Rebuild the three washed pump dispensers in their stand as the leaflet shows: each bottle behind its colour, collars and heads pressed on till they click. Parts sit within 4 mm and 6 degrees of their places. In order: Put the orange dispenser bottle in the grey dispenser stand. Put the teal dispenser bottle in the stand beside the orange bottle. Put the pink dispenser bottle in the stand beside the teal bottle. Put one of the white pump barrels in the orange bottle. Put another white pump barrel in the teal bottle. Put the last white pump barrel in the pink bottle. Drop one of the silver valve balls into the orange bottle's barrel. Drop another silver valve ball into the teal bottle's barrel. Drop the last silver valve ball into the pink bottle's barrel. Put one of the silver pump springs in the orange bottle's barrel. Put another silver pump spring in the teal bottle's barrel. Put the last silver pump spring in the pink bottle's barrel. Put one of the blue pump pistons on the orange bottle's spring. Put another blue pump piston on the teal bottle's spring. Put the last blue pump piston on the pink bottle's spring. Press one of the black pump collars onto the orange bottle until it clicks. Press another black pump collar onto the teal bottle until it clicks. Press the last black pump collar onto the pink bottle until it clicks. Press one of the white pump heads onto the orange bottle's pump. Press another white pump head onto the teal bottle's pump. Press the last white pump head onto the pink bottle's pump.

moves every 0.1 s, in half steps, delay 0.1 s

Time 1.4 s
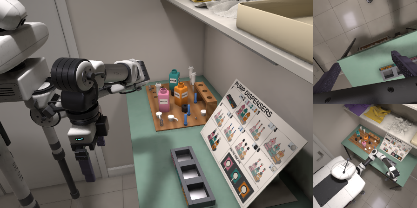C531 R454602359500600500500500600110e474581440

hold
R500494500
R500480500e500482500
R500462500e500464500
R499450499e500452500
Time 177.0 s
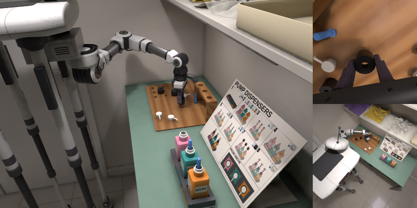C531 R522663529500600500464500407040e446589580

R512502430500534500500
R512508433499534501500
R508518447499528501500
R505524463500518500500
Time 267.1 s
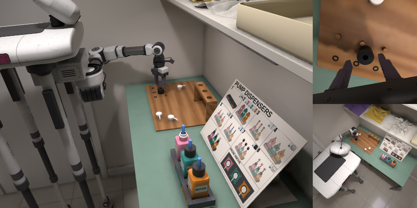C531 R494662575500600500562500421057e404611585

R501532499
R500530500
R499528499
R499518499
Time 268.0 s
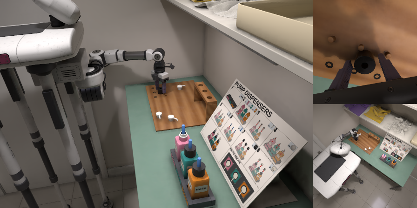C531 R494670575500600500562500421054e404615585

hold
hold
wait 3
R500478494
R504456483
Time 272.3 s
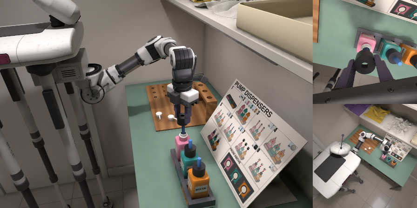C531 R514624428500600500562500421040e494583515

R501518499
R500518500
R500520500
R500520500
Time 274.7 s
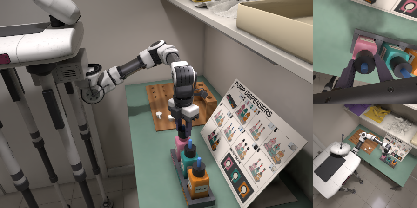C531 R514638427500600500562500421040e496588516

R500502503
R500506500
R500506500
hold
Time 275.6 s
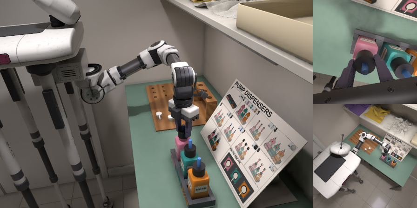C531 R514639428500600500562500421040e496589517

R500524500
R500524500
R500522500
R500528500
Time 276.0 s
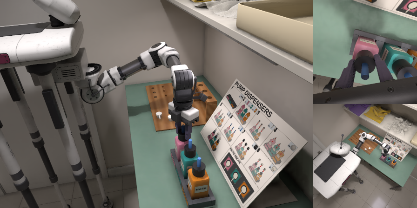C531 R514641428501600500562499421040e497591517

hold
hold
hold
R501512501
R501502501
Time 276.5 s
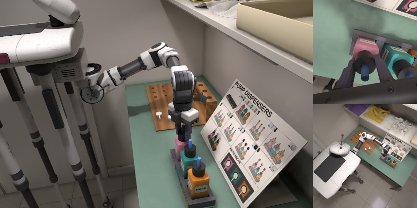C531 R514642428501600500561499421040e497591517

R501498501
R500494500
R500492500
hold
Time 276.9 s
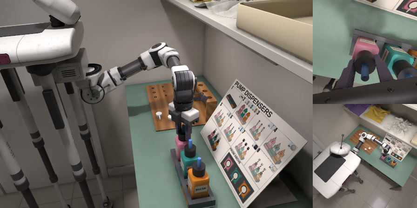C531 R514642428500600500562500421040e497591517

hold
hold
R500504500
R500506500500500500513
R500506500
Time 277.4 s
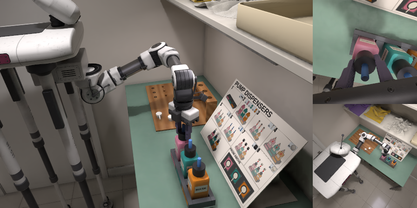C531 R514641428500600500562500421040e497590517

hold
hold
R500496500
R500472500
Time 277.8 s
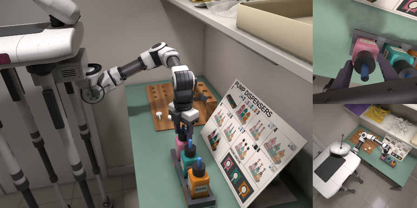C531 R514642428500600500562500421053e497591517

R500444503
R496420514
R491412529500498500500
R481430560500494500500e471472548
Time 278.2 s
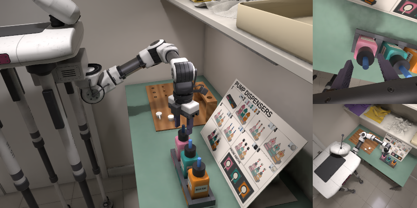C531 R514632429500600500561500421053e495586517

R473458589500490500495e463486579
R468496607501490501500e458504600
R466520612501490501500e455516605
R465540610501490501500e451528607
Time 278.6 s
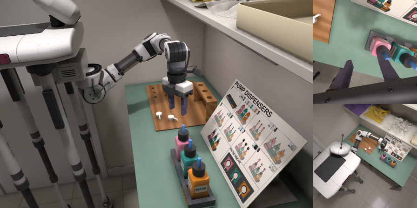C531 R510623445500600500566499425053e488583531

R466548609501490501500e445534603
R466556606501490501500e438538599
R467558603500490500500e433544593
R468560602500490500500e428550590
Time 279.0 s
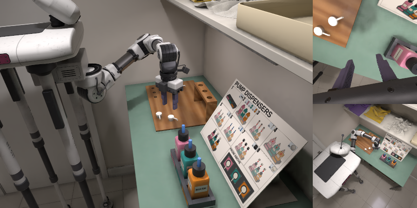C531 R502633469500600500572500430048e473591557

R468562602501490501500
R468564599501490501500
R468564596501492501500
R470564598500492500500
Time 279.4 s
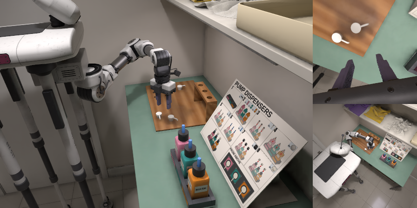C531 R497645487500600500576500435048e461599570

R471564593500492500500e401560555
R478558568500492500500
R487550542
R495530518
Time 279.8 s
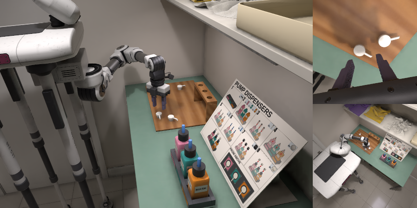C531 R491659506500600499580499440048e440612582

R498512507
hold
hold
R500512500
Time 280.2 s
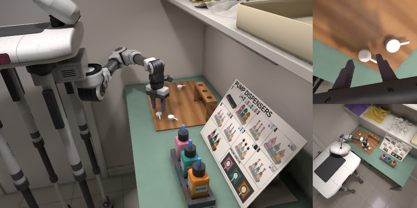C531 R491661508500600500580500440048e439613582

R499526501
R499530501
R500528500
R500526500
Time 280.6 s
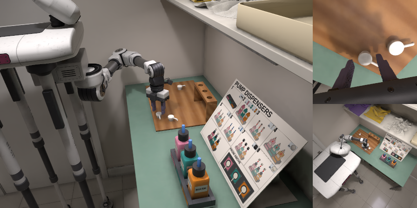C531 R491666508500600500580500440048e439615582

R500524500
R500514500
hold
hold
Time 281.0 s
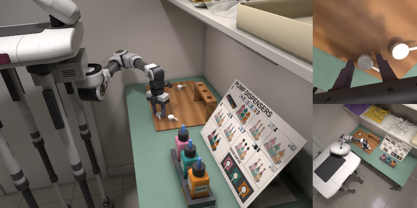C531 R491670508500600500580500440048e439617583

R500500500500500500472
hold
hold
hold
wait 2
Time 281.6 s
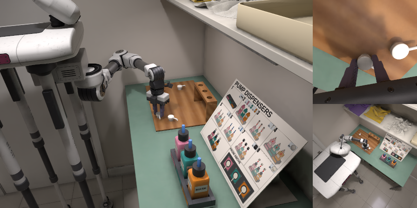C531 R491670508500600500580500440031e439617583

hold
hold
R500478494500502500500
R501456483500506500500
R502446458500514500500
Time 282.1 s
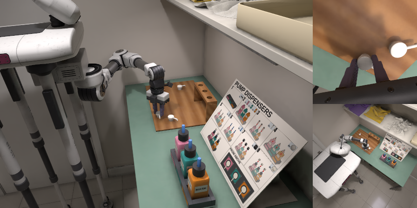C531 R491667507500600500579500439030e439616582

R503450432500524500500
R506454408500532500500e600470453
R505458393500536500500e612472442
R504462388500538500500e613468428
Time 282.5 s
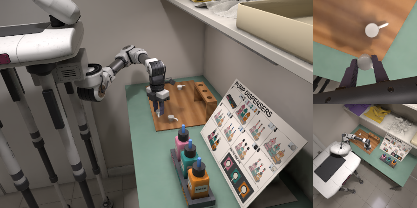C531 R491657492500600500567500426030e452609577

R504462388500538500500e606468420
R507462388499538501500
R507462388499538501500
R507462388500538500500
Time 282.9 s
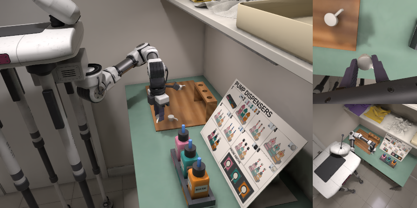C531 R492649470500600501545501411030e474602561

R507462388499538499500
R510462389499540499500e565480393
R514462390497540500500e556486392
R518462389500538500500e548484389
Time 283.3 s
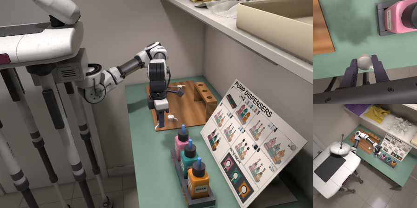C531 R494641447500600501518501402030e490596539

R524462392500538500500e540488389
R529462392499540499500
R535462396499540499500
R543464399499538499500
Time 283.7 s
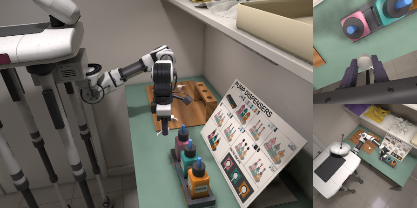C531 R498633425500600501490501400030e498594516

R550464401499538499500
R560464405499538499500
R565464408499536499500
R570464410499536499500
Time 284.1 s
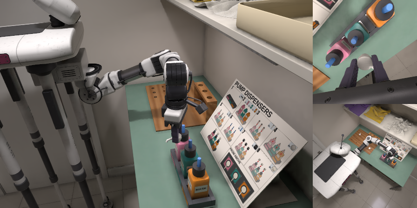C531 R508625404500600500464500407030e500592494

R567470416500534497500
R553488433500528497500
R538506455500518497500
R522512480499510499500
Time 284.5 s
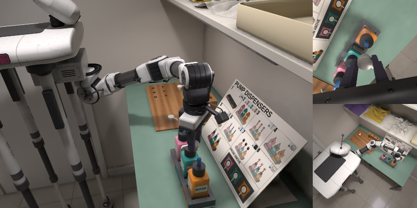C531 R519621388500600501445500417030e496590473

R510506493
hold
hold
R505506493
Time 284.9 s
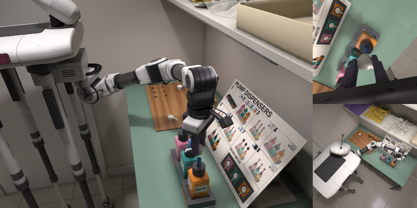C531 R521622387500600500442500418030e496591469

R506512486
R505518485
R503516492
R501514499
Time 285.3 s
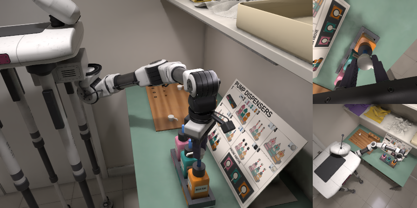C531 R522625384500600500442500418030e495592467

R500512500
R500508500
R500504500
hold
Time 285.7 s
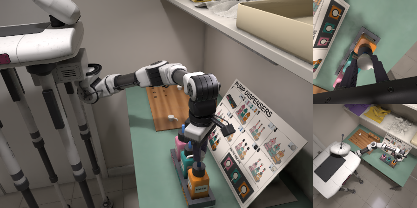C531 R522627384500600500442500418030e496593467

hold
R500512500
R500524500
R500528500
R500528500
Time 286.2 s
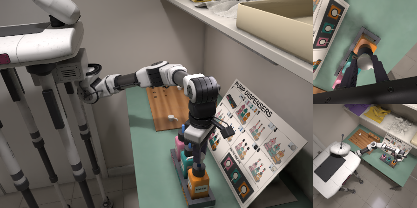C531 R522628384500600500442500418030e496594468

R501530499
hold
hold
R503516500
R503504500
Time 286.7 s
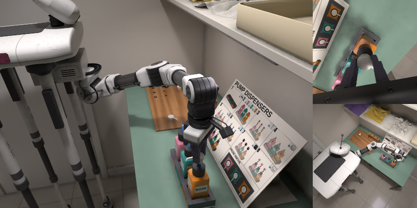C531 R522629384501600499442500418030e496595468

R501492499
R501480499
R500474500
R500478500
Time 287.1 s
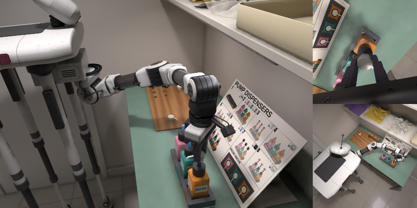C531 R522626384500600500442500418030e496594467

R500490500
hold
hold
hold
R500512500
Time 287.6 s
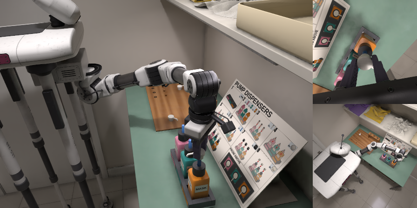C531 R522624384500600500442500418030e495592467

R500526500
R500526500
R500516500500500500514
hold
